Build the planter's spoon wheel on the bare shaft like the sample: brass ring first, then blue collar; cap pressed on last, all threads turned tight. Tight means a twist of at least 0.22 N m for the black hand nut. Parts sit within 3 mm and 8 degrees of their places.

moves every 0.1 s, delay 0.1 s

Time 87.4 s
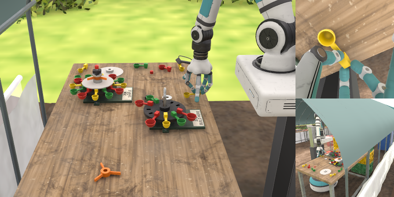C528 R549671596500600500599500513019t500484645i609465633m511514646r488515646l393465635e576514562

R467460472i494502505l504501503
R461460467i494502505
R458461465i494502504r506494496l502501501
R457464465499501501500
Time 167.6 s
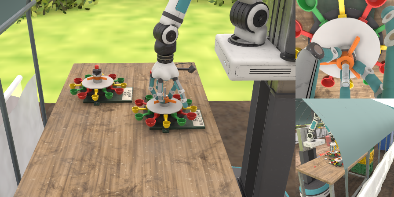C528 R512660553500600501415501447028t500477647i589471645m514518647r488518647l411471645e561512579

R501488501t500492500i512496493m505507500r494507500l488496493
R501481501t500489500i516495490m506509500r493509500l484495490
R501477501t500489500i516495489m507510500r492510500l484495490
R500474501t500491500i512496491m506508500r494509500l488496491
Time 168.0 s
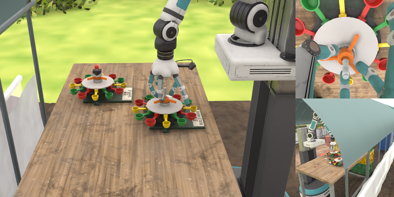C528 R512655553500600501415501447046t500468647i601467639m519525647r482525646l399467638e567509581

R500474502i509497493l492497493
R501476507500498500500i506498495r498503500l495498495
R502480515500494500500
R504487528500490500500
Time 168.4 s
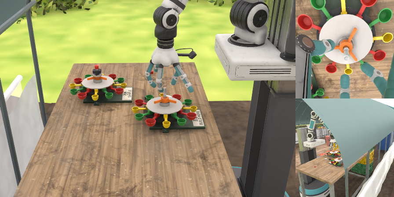C528 R512644555500600501417500445062t500461647i611464630m523532647r477532647l389464630e575506586

R505496539500486500500i501500499l499500499
R505510546500484500500
R505523549500484500500
R505534550500484500500
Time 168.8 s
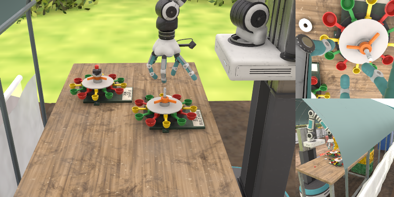C528 R514645572500600500430500429062t500461647i612464629m523532647r477532647l388463629e577506591

R505541550501485500500
R505545548501486500500
R505546544501487500500
R505544533501491501500
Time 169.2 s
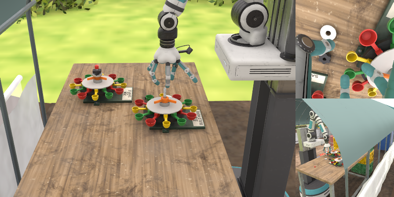C528 R516663592501600500447500415063t500461647i613464629m524532647r477532647l388463629e560511595

R503539521501494501500
R502529510
R501519504
R501509501
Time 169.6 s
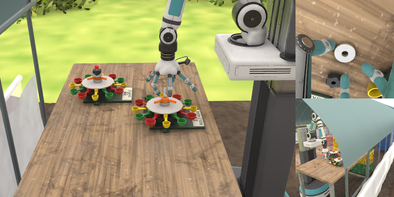C528 R517678599500600500454500411063t500461647i613464629m524532647r477532647l388463629e547518598

hold
hold
R501504500
R501508500
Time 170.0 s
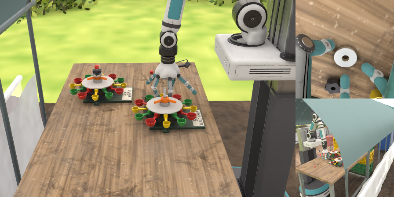C528 R517679599500600501453501411063t500461647i613464629m524532647r477532647l388463629e545519598

R501507500
R501504500
hold
hold
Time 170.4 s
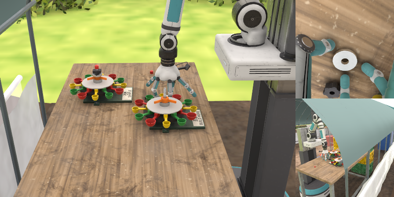C528 R517682599500600501454500411062t500461647i613464629m523531646r477532646l388463629e543521598

hold
Rt500504500m498498501r502498501
Rt500507500m496495500r504495500
Rt500510500m494493500r506492500
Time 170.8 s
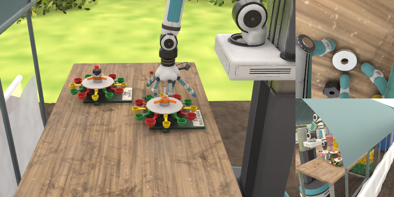C528 R517682599500600500454500411058t500464647i613464629m523530647r478530647l388463629e543521598

Rt500511500m493491500r507490500
Rt500511500m493491500r507490500
Rt500512500m493491500r507490500
Rt500501500m496495500r505493500
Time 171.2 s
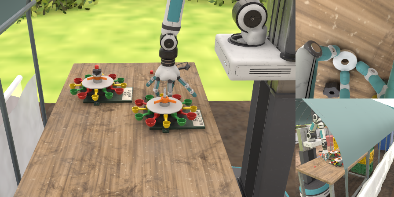C528 R517681599500600501453500411037t500475648i613464629m516522647r484522648l388463629e543520598

Rt500510494i498500502m495493495r505493495l501500502
Rt500520487i495501504m490486490r510486489l503501503
R502503501t500528482i494502505m486482486r514482486l506502505
R502498501t500526484i494502505l506502505
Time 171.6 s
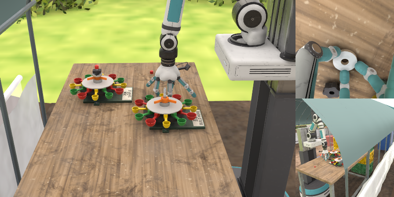C528 R517682599500600501453500411034t500477646i609465633m516521646r485520646l390464632e543521598

R501491501t500524485i494502505m487482488l506502505
R501484500t500518489i494502505m489485491r512485490l506502505
R500475499500499500500i494502504l506502504
R501467492500497500500t500519488i494502504m489484490r513485489l506502504
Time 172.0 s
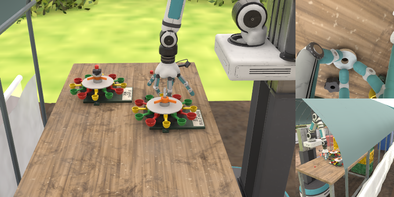C528 R517676599500600501454501411027t500481643i602467638m514519645r485518645l398467638e550516597

R500462482500493500500i494502504l506502504
R498460471500489500500i493502504l507502504
R496460463499487500500i493502504l507502504
R496461458499485499500i495502503l507502504
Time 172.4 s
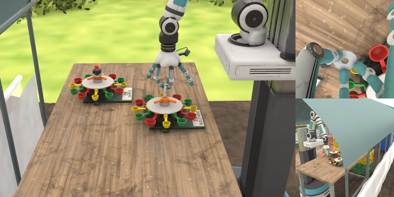C528 R516659587499600501467501406027t500481644i594469643m514519645r485518645l405469642e567508593

R496462456499485499500i496502502l506502503
R496466456500485500500
R496471457499486500500
R496480458499487500500
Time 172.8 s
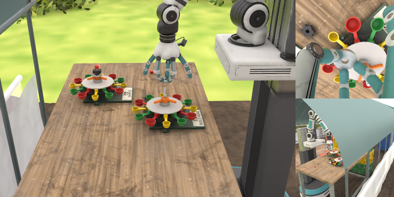C528 R514645569500600501488501401027t500481644i590471645m514519645r485518645l411471645e578506590

R496489459499488500500
R496497466499490500500
R497503478499493499500
R499504489
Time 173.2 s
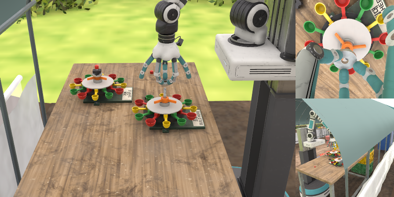C528 R512643554500600501503501400027t500481644i590471645m514519645r485518645l411471645e575507586

hold
hold
R501499501
hold
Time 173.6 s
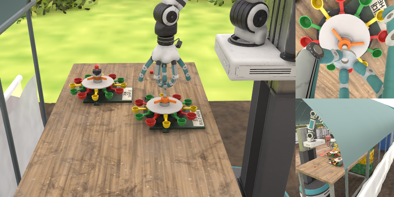C528 R512644553500600500503500400027t500481644i590471645m514519645r485518645l411471645e574507585

R501500501
R501502502500499500500
R501505502
R501507502
R501511501
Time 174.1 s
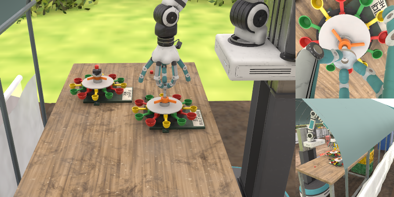C528 R512645553500600500504500400027t500481644i590471645m514519645r485518645l411471645e573507584

R500514501
R500516501
R501516501500500501500
R501513501
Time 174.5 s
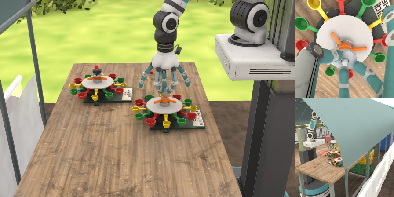C528 R512652553500600500504500400027t500481644i590471645m514519645r485518645l411471645e567509582

R501509501
R501505501
hold
hold
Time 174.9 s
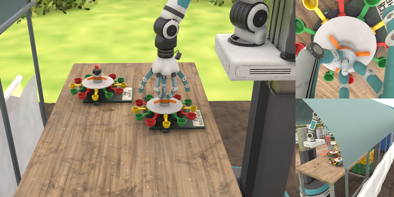C528 R512656553500600501504501400027t500481644i590471645m514519645r485518645l411471645e565510580

hold
R500500501t500516490i501499499m490487491r511487491l498499499
Rt500503497i510496494m497496497r504496496l489497494
Rt500488502i516494490m505506501r497507501l479494487
Rt500483503i518494488m508510502r494512502l483495489
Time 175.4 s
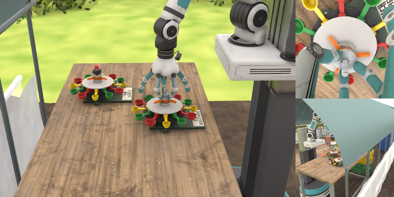C528 R512656553500600501504501400027t500481643i595469642m514519644r485517645l405469642e565510580

Rt500483504i515495489m508512503r492513503l488496491
Rt500492501m505507501r495507501l493497494
R501494501t500498500
R501488501l498499498
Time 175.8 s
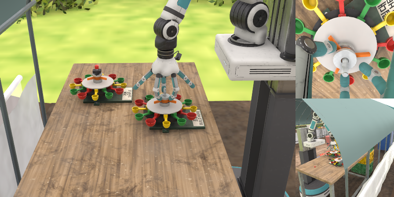C528 R512656553500600501504501400056t500464646i612463630m521529647r479529647l388464630e566510581

R501482502500501500500l499500499
R500479503500504500500
R498478508500512500500
R497479513500521500500
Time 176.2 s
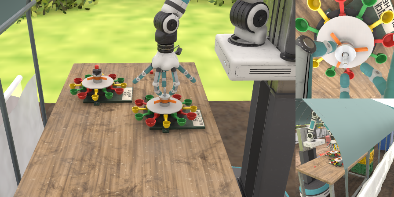C528 R512648554500600501499501400056t500464646i613463629m522530646r479529646l389464631e572508584

R495482519500530500500m499500500l498499498
R493485522500536500500
R493488524500538500500
R493491524500539500500l499500499
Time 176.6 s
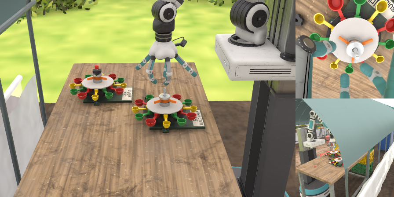C528 R509641562500600500455500411056t500464646i613463629m521530646r479529646l388463630e576506589

R493495524500539500500
R492498523500539500500
R492501523500539500500
R493505524500539500500
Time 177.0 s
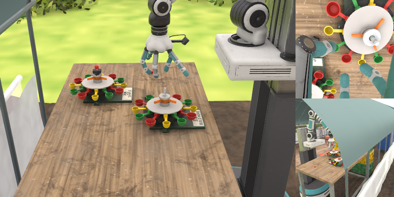C528 R506640571500600500414500450056t500464646i613463629m521530646r479529646l389464631e576506591

R493511524500538500500
R493516524500538500500
R493523524501539500500
R493529524501539500500
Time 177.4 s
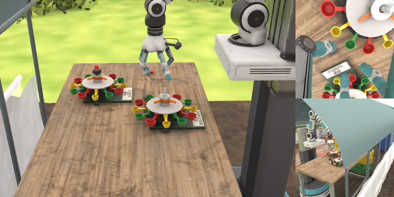C528 R503645581501600500400501504056t500464646i613463629m521530646r479529646l389464631e569508592

R493534524500538501500
R493536524500538501500l498499498
R493537523500537500500
R494537521500533500500
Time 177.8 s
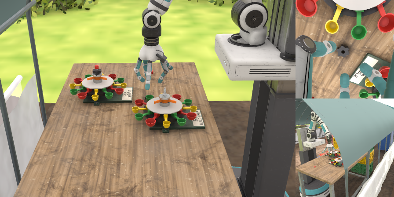C528 R500660591501600500418501558056t500464646i613463629m521530646r479529646l388464630e554514594

R496534516500525501500
R498529510501516501500
R500522505
R501514502500502501500
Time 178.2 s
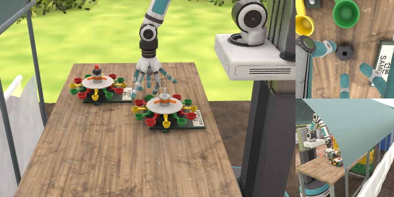C528 R498674597501600500441501581056t500464646i613463629m521530646r479529646l387463629e542521596

R501506501
hold
hold
R501505500500499500500t500501500m500499500r501499500
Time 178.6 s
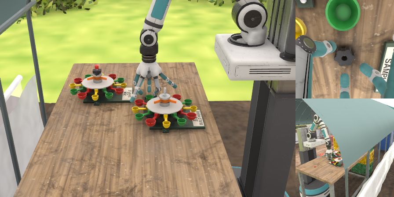C528 R498677597500600500442500581056t500464646i613463629m521530646r479529646l387463629e541522597

R501510500t500504500m498496500r503496500
R501510500t500508500m496493500r505493500
R501506501t500510500m494492500r506492500
R501503501t500511500m493491500r507491500
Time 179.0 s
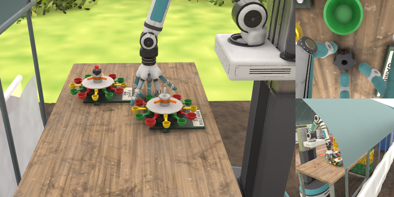C528 R498681597500600500441500581045t500470646i613463629m518525646r482525647l387463629e538525597

Rt500503500m498498500r501498500
Rt500504498i499501501m498497498r503496498l501501501
Rt500509495i496501503m496494496r505493495l504501504
R501495501t500514492i494502505m493490494r508489493l507502506
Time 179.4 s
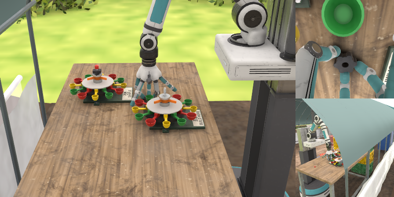C528 R498681597500600500441500581034t500475646i612464630m515521646r485521646l388464630e538525597

R501490501i494502505
R501484500t500513494i494502505r506490495l506502505
R501480500500499500500i494502505r505489495l506502505
R501477499500495500500i494502504m495490495l506502505
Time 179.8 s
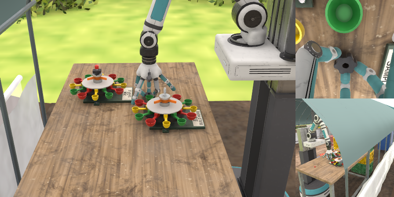C528 R498677597500600500441500581032t500477645i605466636m514520645r487520645l395466636e542521596

R502475497500489500500i494502504l506502504
R504473493500478500500i494502504l503501502
R505473489500469500500i493502504m495491496
R505474487500463500500i493502504l503501502
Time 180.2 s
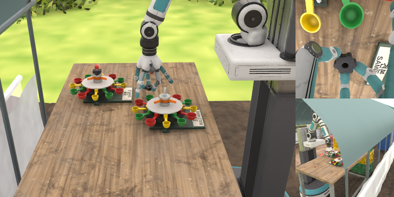C528 R498666595500600500424500565032t500476646i598468641m514520645r486520645l401468640e552515595

R505475487500461499500
R506476487500460499500i496502502
R506478487500460500500
R506481486500460500500
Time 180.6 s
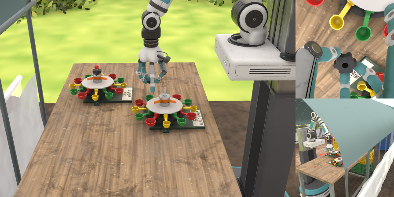C528 R500656589500600500401500513032t500476646i591470644m514520645r486520645l403468642e561510593

R506483486500460500500t500513493i498501501r505489495
R506486487500459499500
R505487487499459500500
R505489487499460500500
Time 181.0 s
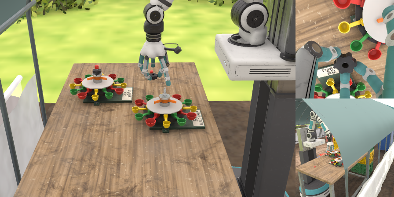C528 R503649582500600501411501454032t500476645i590471645m514520645r486520646l404468642e568508591

R506490487500460500500
R506492487500460500500m496490496r505489495
R506492487500460500500
R506493487500460500500
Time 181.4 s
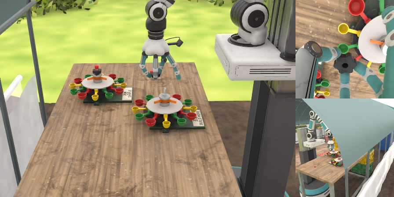C528 R504645576500600501452500412032t500476645i589471645m514520646r486520646l404468642e572507590

R505493487500459500500
R505494487499459500500
R506495487499460499500
R506495487500460500500
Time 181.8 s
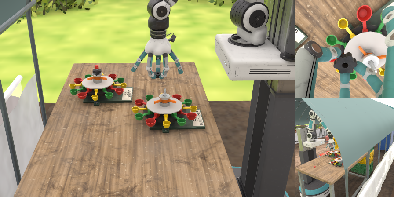C528 R506643570500600500510500400032t500476645i589471645m514520646r486520646l404468642e574506589

R505496487500460500500
R506497487500460500500
R505497487499459500500
R505498487499459500500
